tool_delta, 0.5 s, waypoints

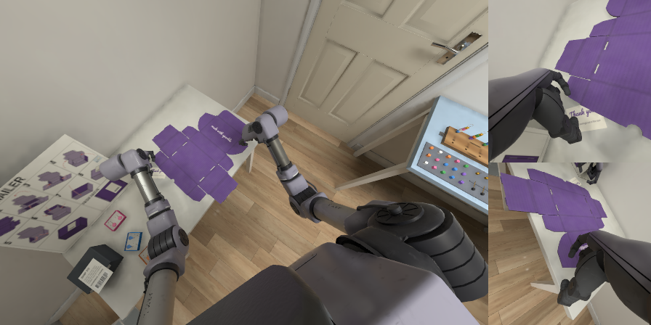R 42 715 336, 18 98 6, -98 18 3, 29, tips 15 16 110, 24 76 111, 5 44 75, -11 40 66, -27 38 59. L -434 739 224, 3 98 -19, 23 -19 -95, 28, tips 15 -16 110, 23 -75 109, 5 -44 74, -11 -40 66, -27 -38 59. Base. Camera 1583, 0 95 31, 100 0 0

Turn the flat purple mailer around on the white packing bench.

R547528514507493445498t499502498i500499498m500500500r500500501l500499500 L482494501492498513499t500499498i500500500m500500501r500500501l500501500 B500500500
